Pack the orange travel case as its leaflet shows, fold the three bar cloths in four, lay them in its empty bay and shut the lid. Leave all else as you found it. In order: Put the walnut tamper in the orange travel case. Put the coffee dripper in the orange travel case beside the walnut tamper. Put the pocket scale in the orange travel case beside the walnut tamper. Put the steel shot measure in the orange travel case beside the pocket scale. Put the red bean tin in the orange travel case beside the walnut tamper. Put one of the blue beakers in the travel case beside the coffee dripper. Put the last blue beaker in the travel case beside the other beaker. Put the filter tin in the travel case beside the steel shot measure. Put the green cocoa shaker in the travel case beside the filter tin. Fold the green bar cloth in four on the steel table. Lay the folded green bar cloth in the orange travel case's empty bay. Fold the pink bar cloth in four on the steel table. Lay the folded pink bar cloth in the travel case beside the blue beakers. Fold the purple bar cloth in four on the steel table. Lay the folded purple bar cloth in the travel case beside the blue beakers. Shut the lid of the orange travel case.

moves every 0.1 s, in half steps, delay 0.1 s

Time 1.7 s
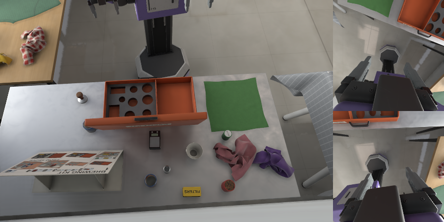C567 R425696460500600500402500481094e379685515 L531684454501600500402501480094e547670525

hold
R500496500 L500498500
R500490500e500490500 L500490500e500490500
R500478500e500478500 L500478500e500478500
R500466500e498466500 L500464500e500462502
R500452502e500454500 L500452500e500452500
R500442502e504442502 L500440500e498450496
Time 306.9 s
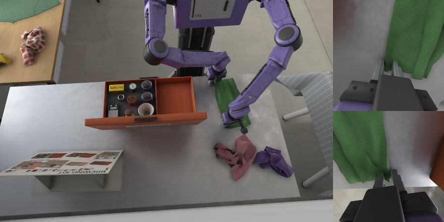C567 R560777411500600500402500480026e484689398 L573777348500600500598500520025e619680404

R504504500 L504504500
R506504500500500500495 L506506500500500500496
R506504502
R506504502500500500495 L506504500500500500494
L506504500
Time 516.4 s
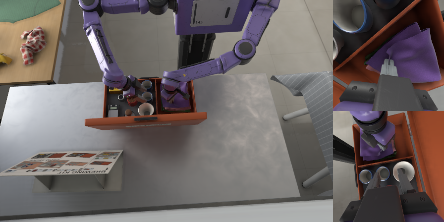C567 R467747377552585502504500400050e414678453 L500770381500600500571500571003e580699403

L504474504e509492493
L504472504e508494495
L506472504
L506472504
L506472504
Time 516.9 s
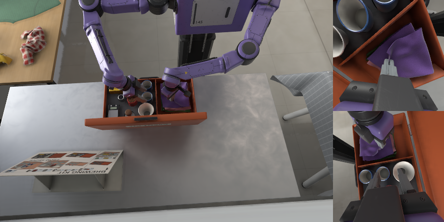C567 R467747377552585502504500400050e414677453 L501764382500600499571501571003e582697402

L504474504
L504478504
L504482502502498500500
hold
hold
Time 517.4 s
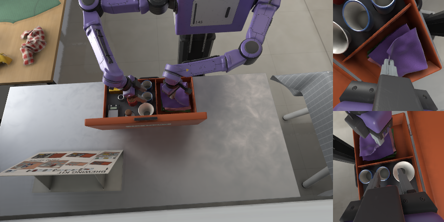C567 R467747377552585502504500400050e414677453 L501760383499600500570500571003e583695400

hold
hold
L498500500498500502509
L498500500494500506492
L498502498489500509500
L498502496487500513500
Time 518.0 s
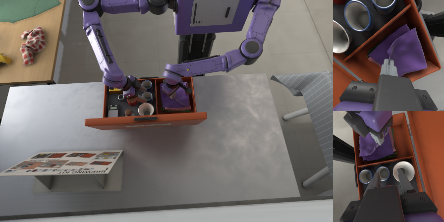C567 R467747377552585502504500400050e414677453 L501760383498600498570502571003e585695400

L496504496483500517500e533512490
L494504494480500521500
L492504495478500522500
L492504493478500524500
L492504493476500524500
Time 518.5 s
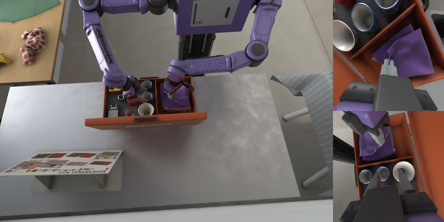C567 R467747377552585502504500400050e414678453 L500761382486598486569520570003e592697398

L495506492476500524500
L492508493476500524500e532520498
L493508491476500524500
L493510491476500524500
L492512493476500522500
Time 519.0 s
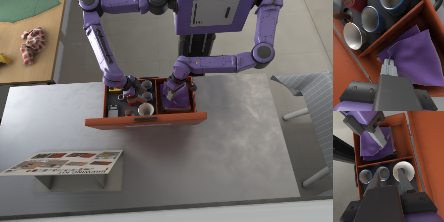C567 R467747377552585502504500400050e414678453 L498762380470590470563543565003e599700398

L494514496478500522500
L496516498480500521500
L500516498485500517500
L502516500487500513500
L504516502489500509500
